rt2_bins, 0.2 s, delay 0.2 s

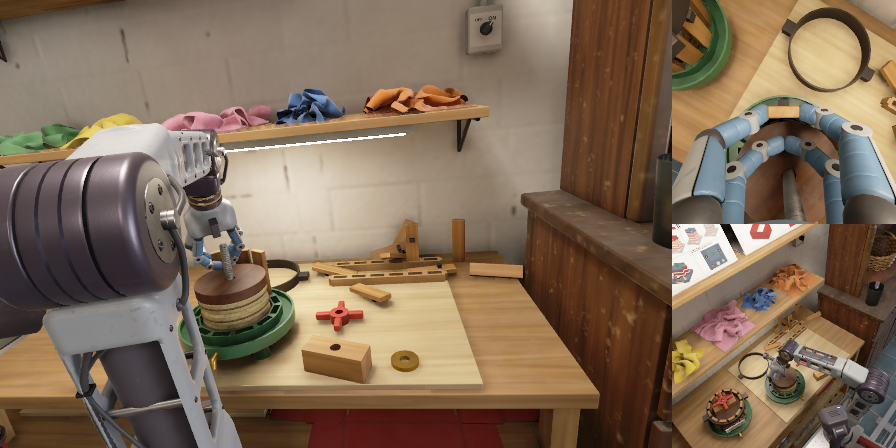R 662 115 167, 37 16 -91, 51 -86 6, 26, tips 19 -21 146, 18 21 146, -18 6 141, -18 -6 141. Base. Camera -54 -240 458, 94 14 -31, 11 -99 -11

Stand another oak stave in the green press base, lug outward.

0 128 128 128 128 128 128 201 128 120 130 128 139 131 128 132 130 128 124 130 128 128 128
